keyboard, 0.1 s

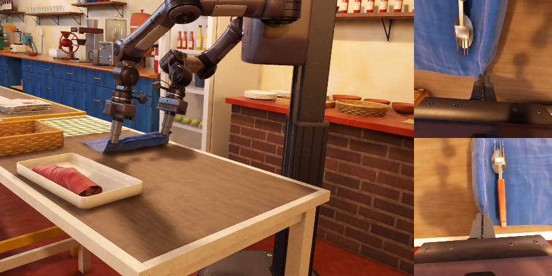R -134 308 1406, -22 94 -27, -70 4 71, 2. L -283 311 1264, -15 98 -15, 70 0 -71, 2. Base. Camera 362, 1 22 97, 100 -5 0

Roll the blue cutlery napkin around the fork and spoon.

R> a4 r3 w4 k1 l1 L> a3 r2 w3
